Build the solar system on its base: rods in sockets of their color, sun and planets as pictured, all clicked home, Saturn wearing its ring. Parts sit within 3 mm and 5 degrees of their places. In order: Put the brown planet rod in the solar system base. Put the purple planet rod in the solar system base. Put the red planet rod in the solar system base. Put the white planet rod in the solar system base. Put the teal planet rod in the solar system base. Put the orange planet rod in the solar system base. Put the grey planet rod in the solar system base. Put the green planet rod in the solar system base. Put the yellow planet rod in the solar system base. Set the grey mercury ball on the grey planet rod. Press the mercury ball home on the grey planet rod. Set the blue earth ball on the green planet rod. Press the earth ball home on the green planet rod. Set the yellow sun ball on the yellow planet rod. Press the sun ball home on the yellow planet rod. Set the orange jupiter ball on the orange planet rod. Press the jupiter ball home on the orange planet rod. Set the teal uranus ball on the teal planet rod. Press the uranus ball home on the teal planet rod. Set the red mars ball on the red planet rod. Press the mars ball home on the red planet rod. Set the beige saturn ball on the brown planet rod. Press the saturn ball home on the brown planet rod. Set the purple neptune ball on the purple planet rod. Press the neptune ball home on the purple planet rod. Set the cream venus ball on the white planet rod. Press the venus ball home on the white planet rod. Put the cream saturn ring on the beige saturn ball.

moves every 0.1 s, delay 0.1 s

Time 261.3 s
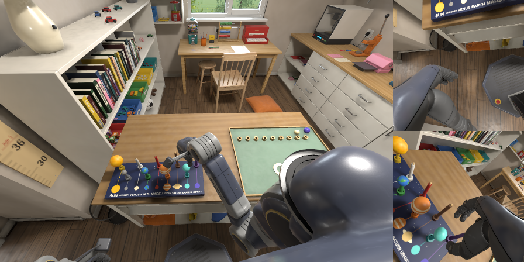C548 R490635333500600501453499588048t515515624i524578625m507578625r490540566l479539560e541638269 L436651243532585458550447432096t515512623i521394624m504394625r487393622l472396602e470628190 E474548

B486485500
B477474500
B469465499
B464460499
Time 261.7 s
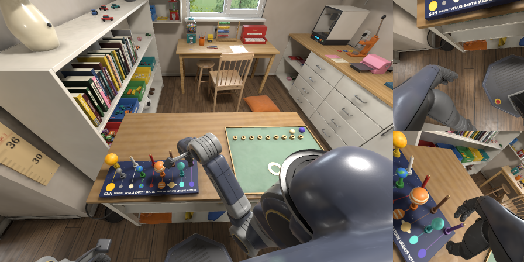C548 R494632331500600501454500589048t515515624i524578625m507578625r490540566l479539560e546635266 L439648241532585457549447431096t515512623i521394624m504394625r487393622l472396602e474625188 E474548

B462457499
B463458500
B467463500
B473470500
